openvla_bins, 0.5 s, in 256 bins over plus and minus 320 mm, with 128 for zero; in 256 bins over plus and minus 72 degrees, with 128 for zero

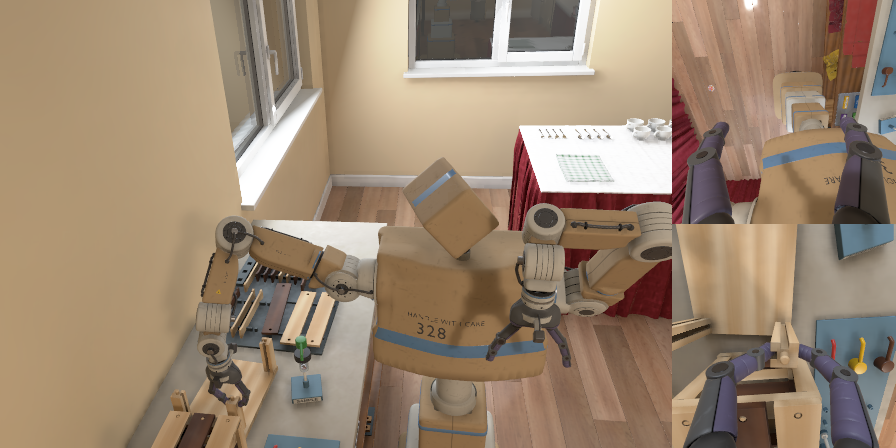R -271 468 1484, 11 82 56, 97 5 -25, 21, tips 0 -18 145, 0 20 146. L 390 272 1141, 6 86 51, -98 -4 19, 126, tips 0 75 146, 0 -74 147. Base. Camera 1271, -6 -86 -50

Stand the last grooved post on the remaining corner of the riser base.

129 132 130 128 128 128 12 128 128 128 128 128 128 128 128 128 128 128 128 255 128 128 128 128 128 128 128 128 128
